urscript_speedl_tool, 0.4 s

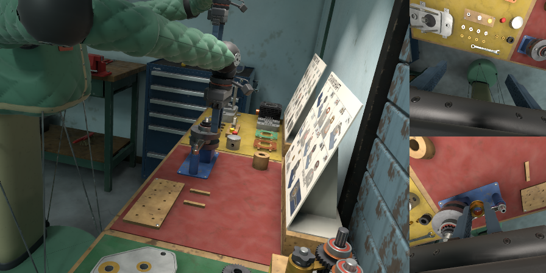R 69 329 985, 0 100 -1, -32 -1 -95, 23. L 59 113 1375, 0 100 0, -20 0 -98, 110. Base. Camera 475, 4 35 94, 99 -11 0

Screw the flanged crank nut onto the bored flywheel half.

speedl(in_tool([-0.101, -0.153, -0.079, 0.01, -0.01, -0.22]), a=5) # right
rq_move(215) # right
speedl(in_tool([-0.001, -0.003, 0.000, -0.01, 0.00, 0.00]), a=5) # left
rq_move(0) # left
set_base([0.000, 0.000, 0.000])
